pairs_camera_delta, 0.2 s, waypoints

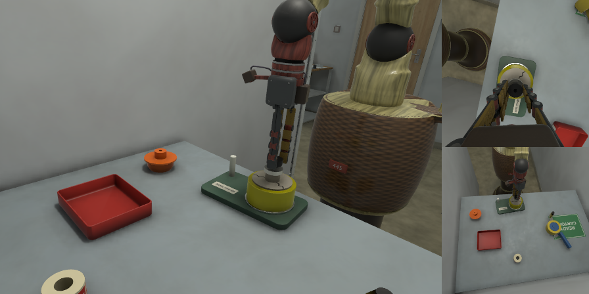R 121 20 677, -6 93 37, -44 31 -84, 34. Base. Camera 396, 6 -93 -37

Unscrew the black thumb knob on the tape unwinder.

position x=+1 y=-1 z=+1 rotation rx=+1.7 ry=-25.9 rz=-10.5 grip=-10 | base forward=+0 left=+0 turn_left=+0.0
